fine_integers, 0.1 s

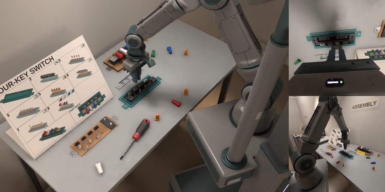R 406 351 85, 0 0 -100, -50 87 0, 11. Base. Camera -538 646 1076, 63 -22 -75, -33 -95 1
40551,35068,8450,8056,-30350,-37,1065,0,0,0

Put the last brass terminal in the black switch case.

43419,30880,7202,8062,-30340,7,0,6,0,1
